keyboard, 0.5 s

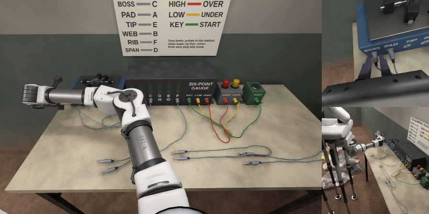R -442 500 562, -2 74 67, 100 1 2, 22. Base. Head 20 44. Camera 1356, 0 69 72, 100 0 0

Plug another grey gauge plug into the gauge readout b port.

> d50 r23 s66 q17 l1
